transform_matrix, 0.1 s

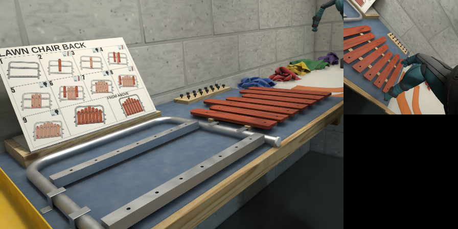R 403 -107 267, 0 0 -100, 100 0 0, 81, tips 13 -10 103, 18 89 104, 3 90 105. Base. Camera 38 894 289, 74 -61 -27, -66 -75 -10
matrix: 0.000 1.000 0.001 0.403 1.000 0.000 -0.001 -0.107 -0.001 0.001 -1.000 0.267; gripper: 0.081; thumb: 0.013 -0.010 0.103; index: 0.018 0.089 0.104; middle: 0.003 0.090 0.105
base: 0.000 0.000 0.000

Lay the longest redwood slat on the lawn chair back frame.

matrix: 0.000 1.000 0.001 0.403 1.000 0.000 -0.001 -0.107 -0.001 0.001 -1.000 0.266
